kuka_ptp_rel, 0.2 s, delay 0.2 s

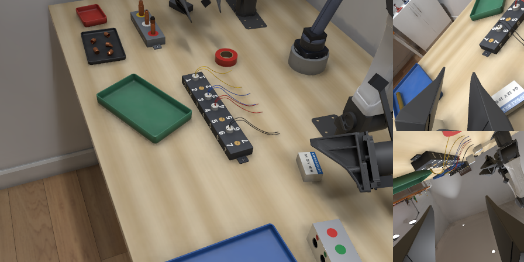R joints 8 -19 142 26 19 -39, 259 -118 899, 3 96 -28, -95 12 30, 75. L joints -90 2 142 83 31 -6, 203 372 905, 86 -37 -36, -51 -54 -66, 38. Camera 591 813 1450, -24 -67 -70, -96 29 4

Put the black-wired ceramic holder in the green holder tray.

L: PTP_REL {A1 9.53, A2 -1.53, A3 -3.79, A4 -0.70, A5 3.58, A6 4.30}
